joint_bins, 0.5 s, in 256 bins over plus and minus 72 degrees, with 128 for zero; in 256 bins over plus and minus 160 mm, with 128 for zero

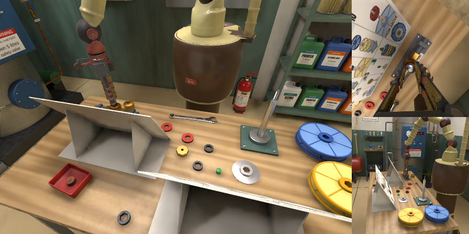R joints 28 25 38 91 0 26 -167, 508 -249 129, 0 0 -100, -64 -77 0, 28. Torso joints 379. Camera 929 341 580, -64 -39 -66, -50 87 -3

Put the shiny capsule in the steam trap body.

128 128 128 128 128 127 128 1 128
